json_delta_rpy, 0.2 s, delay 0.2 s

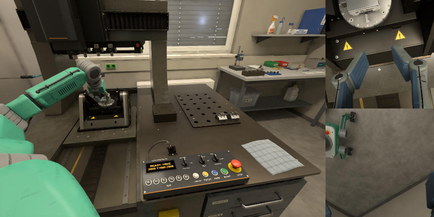R 360 -473 322, 0 0 -100, 0 -100 0, 116. L 372 813 135, 28 39 -88, 81 -59 0, 35. Base. Head 45 28. Camera 106 69 467, 62 62 -48, 71 -71 0

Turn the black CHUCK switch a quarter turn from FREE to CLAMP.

{"left": {"position": {"x": 6.8, "y": -45.0, "z": -2.6}, "rotation": {"roll": -1.8, "pitch": 1.2, "yaw": 0.0}}}
